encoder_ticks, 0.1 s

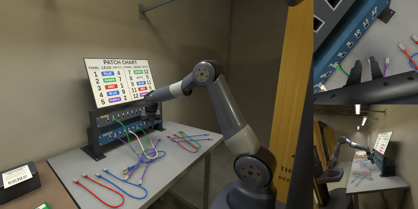R joints 1 35 72 -19 51 45, 645 -64 947, 38 -26 -89, -59 -80 -2, 22. Torso joints 404. Base. Camera -25 585 1298, 66 -71 -22, -74 -68 -3
2056,2450,2866,1829,2626,2563,22,404,0,0,2048

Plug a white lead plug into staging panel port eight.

2057,2471,2894,1811,2579,2593,22,404,0,0,2048
